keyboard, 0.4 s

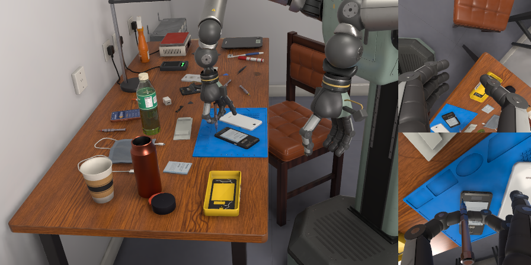R 3 703 1309, 8 100 -5, 58 -1 81, 5, tips 0 -13 129, 23 81 144, 0 10 131, -23 81 144. L 245 554 862, -16 98 -8, -90 -18 -40, 52, tips 0 36 145, 23 -34 146, 0 -34 146, -23 -34 146. Base. Camera 770, -4 49 87, 100 8 0

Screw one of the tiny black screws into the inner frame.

R> a4 w1 q51 x5 L> x1
